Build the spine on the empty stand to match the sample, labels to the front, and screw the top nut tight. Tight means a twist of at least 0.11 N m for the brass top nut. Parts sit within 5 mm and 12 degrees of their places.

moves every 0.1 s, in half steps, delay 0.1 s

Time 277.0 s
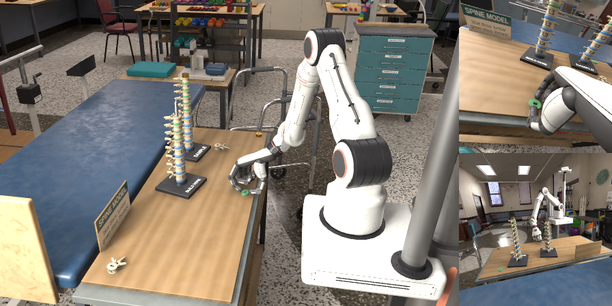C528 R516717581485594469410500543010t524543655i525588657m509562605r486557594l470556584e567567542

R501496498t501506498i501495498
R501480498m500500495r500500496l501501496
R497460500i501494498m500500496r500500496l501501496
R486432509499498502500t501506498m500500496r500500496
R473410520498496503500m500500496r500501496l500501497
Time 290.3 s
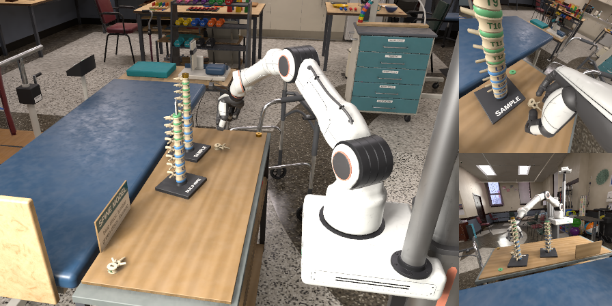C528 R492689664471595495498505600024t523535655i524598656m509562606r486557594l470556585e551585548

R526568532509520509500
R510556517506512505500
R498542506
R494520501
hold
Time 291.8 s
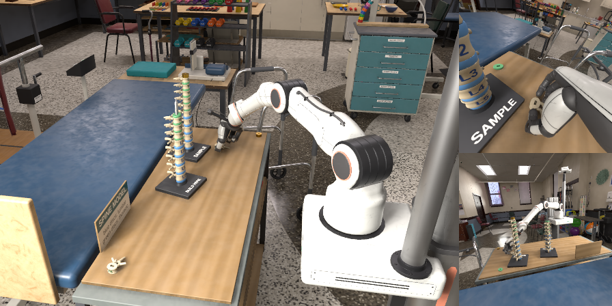C528 R488716674466594503510500599023t523536655i524598656m509562606r486557594l470556585e547609553

R501498498i500496500
Rt500502500i500496500
Rt500498500i499500500
Rt499500499i500498499m500500498r500500498l501500498
Rt500503498i501496498m500499495r500500496l501500496
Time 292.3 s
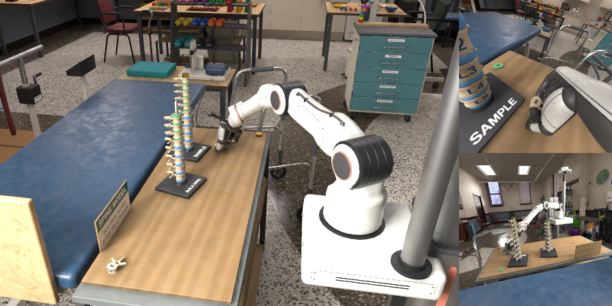C528 R488717674466594504510500599018t524539655i524594656m509562606r486557594l470556585e547610553

Ri501495498r500500496
Rt501506499i501494499m500500495r500500496l501501496
Rm500500495r500500496l501501496
Rr500501496
Rm500500496r500501496l500501497
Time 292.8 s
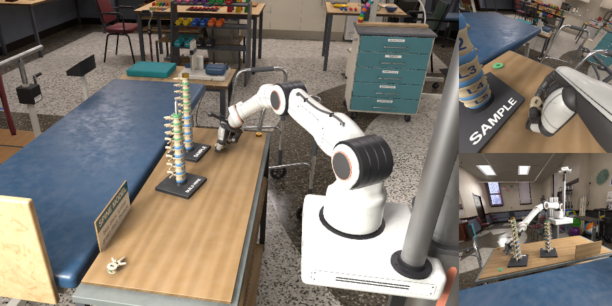C528 R488717674466594504510500599015t524540654i525592656m509561597r486557587l470557578e547610553

Rm500500496r500501496l500501497
Rm500500496r500501496l500501497
R501494498m500501496r500501497l500501497
R502480497
R501458496498498499500m500502498r499502498l500501498
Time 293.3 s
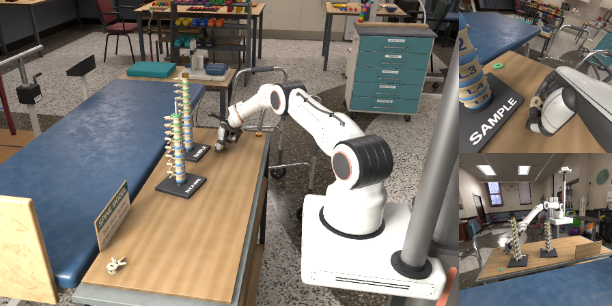C528 R488717674466594504510500599015t524540655i525592656m509562592r486558582l469558574e547610553

R498426493498496496500
R492398487496492492500
R489380475491488489500m500501499r500502499
R485374462488484486500
R483376453488480486500
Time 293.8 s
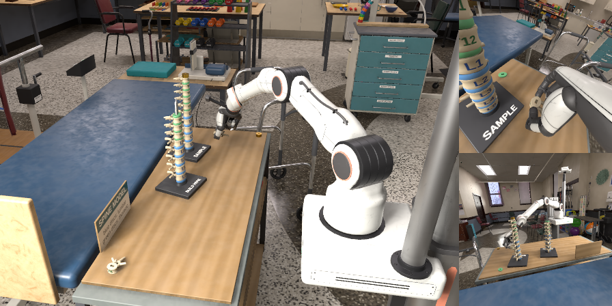C528 R487694670471596498504504600016t524540655i525592656m509564589r486561580l469559572e547591549

R480380446487476488500
R480384439485476489500
R478388432485474489500
R474390427484472491500
R472394423486472492500
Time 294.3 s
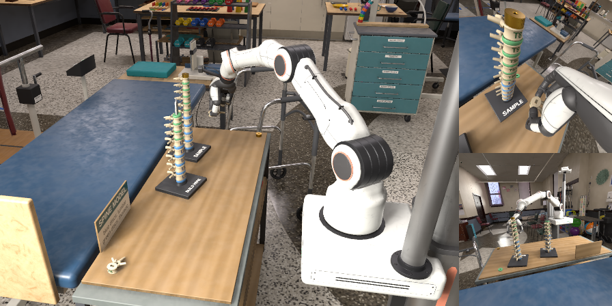C528 R481663654484597483485514598016t524540655i525592656m509564589r486561579l469559572e547576541

R473400418486470495500
R469402413487468498500
R466404411487466498500
R466410408487464498500
R461416405488462499500
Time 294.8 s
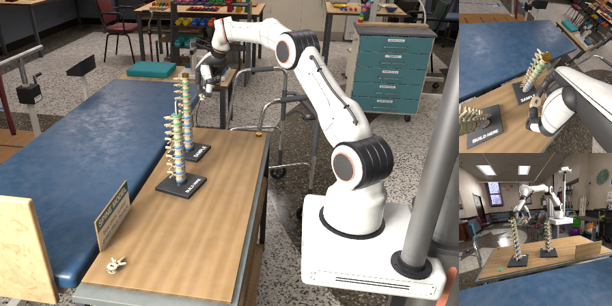C528 R473637632494595470459525588016t524540655i525592656m509564589r486561579l469559572e546565532

R459422401490462500500
R454430397492460501500
R447436392492456501500
R443448392492454501500
R440456389492452504500
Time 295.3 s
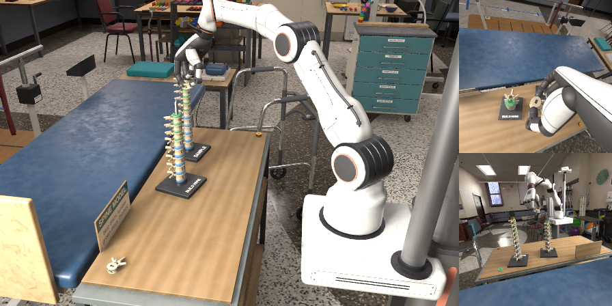C528 R463620608505593465433529568016t524540655i525592656m509564589r486561579l469559572e544560526

R438468385494450505500
R437476382494450505500
R434486380494450505500
R438494381495450504500
R442502379494450505500
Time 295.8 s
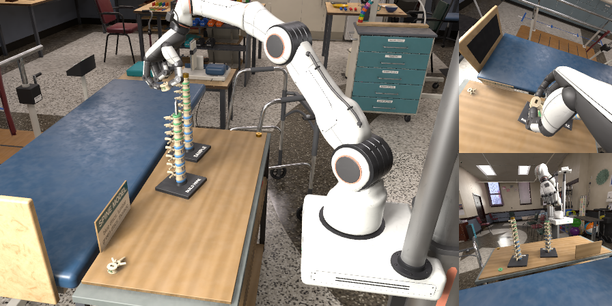C528 R446612578518592466409529531016t524540655i525592656m509564589r486561579l469559572e537559519

R445506378494450505500
R452510376492450504500
R455512371491448506500
R462514373490450507500
R468514370488450506500
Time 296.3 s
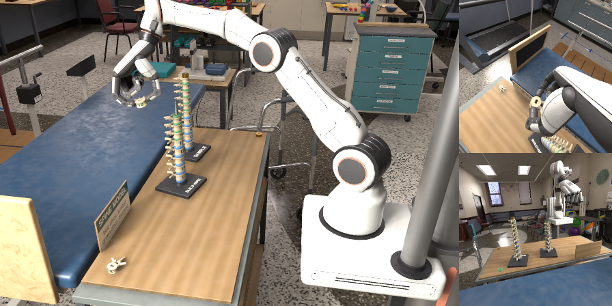C528 R431615543530592474405525479016t524540655i525592656m509564589r486561579l469559572e526563510

R474514370488450506500
R477514369490450507500
R482514368489450509500
R485512371486450509500
R489512373486452509500
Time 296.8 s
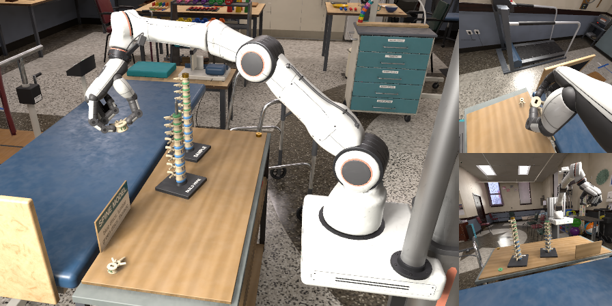C528 R425619512534592481422517440016t524540655i525592656m509564589r486561579l469559572e519565503

R489512376487454511500
R493508391489460512500
R494504416490468510500
R498504442492478507500
R499504460494486505500
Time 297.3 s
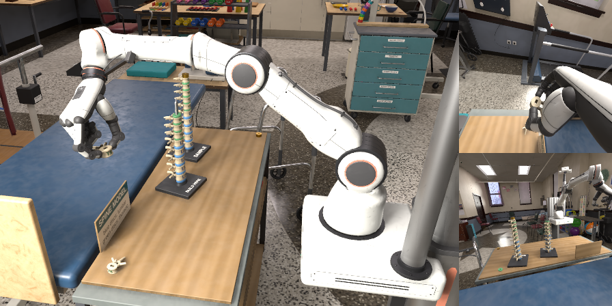C528 R421621482532594486451503413016t524540655i525592656m509564589r486561579l469559572e512569493

R501500481
hold
R502498501
hold
hold
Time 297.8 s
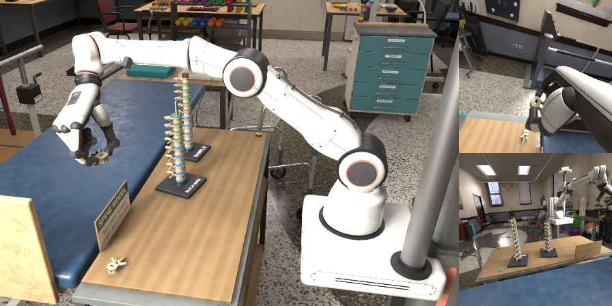C528 R421622476531594485457500410016t524540655i525592656m509564589r486561579l469559572e511570491

hold
R503498502
R504498505
hold
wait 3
B500496500
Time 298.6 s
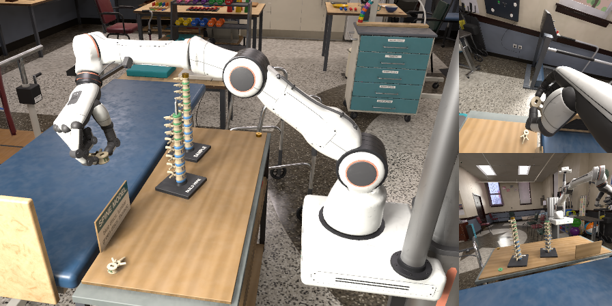C528 R421622477531594485457500410016t524540655i525592656m509564589r486561579l469559572e511570491

B500488500
B500479500
B499471500
B499463501
B499456501
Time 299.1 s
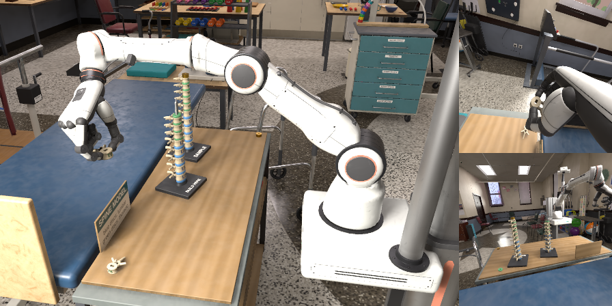C528 R422622485531594485457500410016t524540655i525592656m509564589r486561579l469559572e512570499

B499449501
B499444500
B499439500
B498436501
B498433501
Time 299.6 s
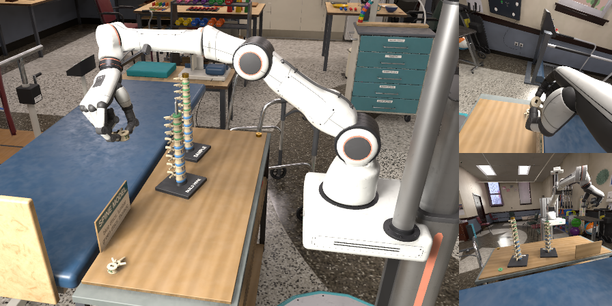C528 R428622516531594485457500410016t524540655i525592656m509564589r486561579l469559572e519570533

B498431501
B499430500
B499430500
B499431501
B498432501
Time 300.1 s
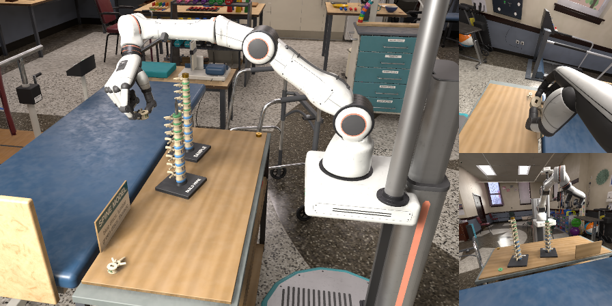C528 R435622549531594485457500410016t524540655i525592656m509564589r486561579l469559572e525570563

B498437501
B499440500
B499445500
B499452501
B499458501
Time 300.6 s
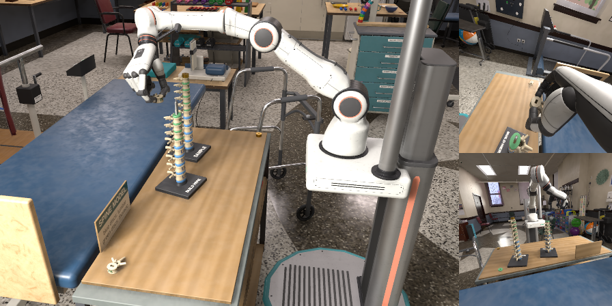C528 R442622584531594485457500410016t524540655i525592656m509564589r486561579l469559572e532570601

B499465500
B499473500
B500481500
B500490500
hold
